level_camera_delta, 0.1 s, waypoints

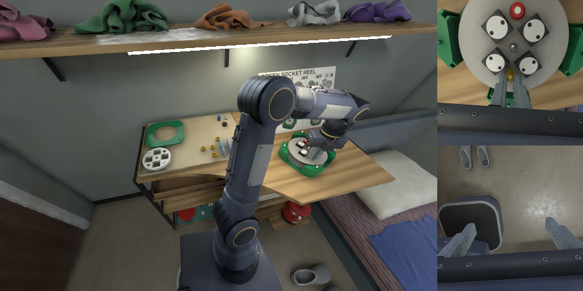R 420 468 -350, 0 100 0, 20 0 -98, 110. L 382 461 372, 0 100 0, 99 0 -12, 10. Base. Head 78 47. Camera 1309, 0 73 68, 100 0 0

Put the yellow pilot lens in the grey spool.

R500500500 L500510500500500500490 B500500499 E496500
